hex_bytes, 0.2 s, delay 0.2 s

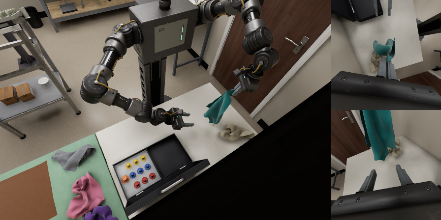R 172 814 470, 85 48 22, 26 0 -97, 55. L 364 627 518, -21 98 0, 0 0 100, 2. Base. Camera 1835, 4 84 55, 100 -5 0

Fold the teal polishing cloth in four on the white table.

8088388328848587BB8738298467EC7E9807872FFF800800800
